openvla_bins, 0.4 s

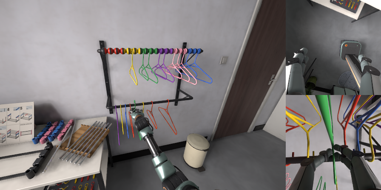R -61 121 829, -24 -23 94, -97 9 -23, 1, tips 0 -10 145, 12 8 146, -12 8 147. L -494 280 80, 0 92 39, 87 -20 46, 126, tips 0 75 145, 12 -74 147, -12 -74 147. Base. Head -30 23. Camera 642, 0 -92 -39

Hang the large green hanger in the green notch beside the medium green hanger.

144 119 73 116 126 126 1 128 128 128 128 128 128 128 128 128 128 128 128 128 128 128 255 128 128 128 128 128 128 128 128 128 128 128 128 128 128
